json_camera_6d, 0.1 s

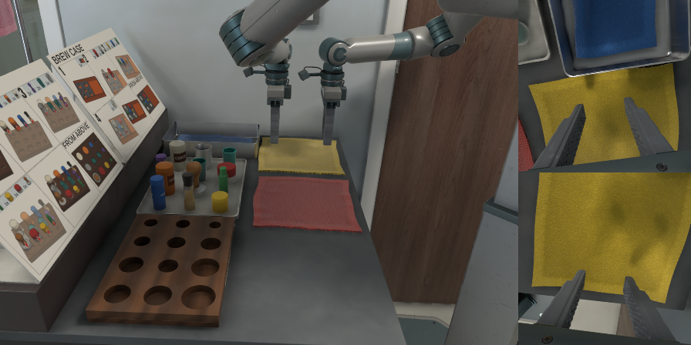R 208 -110 1324, -1 89 46, 7 -45 89, 56. L 48 -116 1333, -1 89 46, 7 -45 89, 57. Base. Camera 571, 1 -89 -46
{"right": {"position": [0.208, -0.110, 1.324], "rotation": [-0.998, -0.041, 0.054, 0.067, -0.453, 0.889], "gripper": 0.056}, "left": {"position": [0.048, -0.116, 1.333], "rotation": [-0.998, -0.040, 0.053, 0.065, -0.454, 0.889], "gripper": 0.057}, "base": [0.000, 0.000, 0.000]}

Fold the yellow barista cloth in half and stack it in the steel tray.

{"right": {"position": [0.206, -0.083, 1.337], "rotation": [-0.997, -0.045, 0.059, 0.073, -0.453, 0.889], "gripper": 0.056}, "left": {"position": [0.047, -0.090, 1.348], "rotation": [-0.997, -0.051, 0.057, 0.074, -0.457, 0.886], "gripper": 0.057}, "base": [0.000, 0.000, 0.000]}
